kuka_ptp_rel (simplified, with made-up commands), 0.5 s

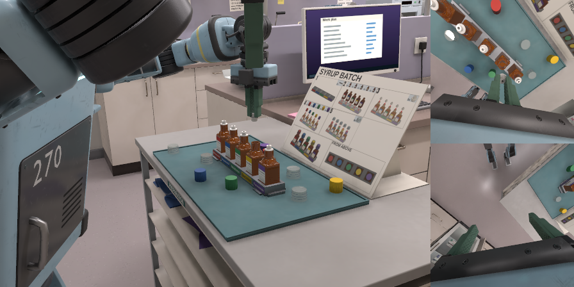R joints 126 18 -73 84 -69 115 -106, 426 -74 400, 0 0 -100, 0 100 0, 110. L joints 94 69 -66 106 -88 106 94, 423 403 202, 0 -1 -100, 84 -54 0, 10. Torso joints 494. Base. Camera 425 -631 457, -10 95 -31, 100 9 -5

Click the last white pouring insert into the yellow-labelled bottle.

R: PTP_REL {A1 0.00, A2 -0.10, A3 -0.03, A4 -0.11, A5 -0.03, A6 0.00, A7 -0.02}
L: PTP_REL {A1 -0.44, A2 0.22, A3 -0.14, A4 -0.54, A5 -0.39, A6 -0.50, A7 -0.83}
L: GRIP(0.0)
